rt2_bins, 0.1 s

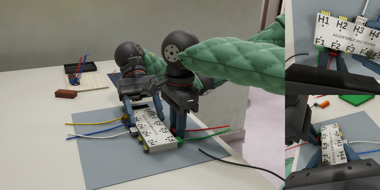R 907 -184 28, 15 76 -64, 98 -19 0, 69. L 861 -110 15, 1 0 -100, -18 -98 0, 23. Camera 1218 360 362, -44 -81 -39, -87 49 -2

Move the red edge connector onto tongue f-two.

0 128 128 128 128 128 128 117 129 128 128 128 128 129 254
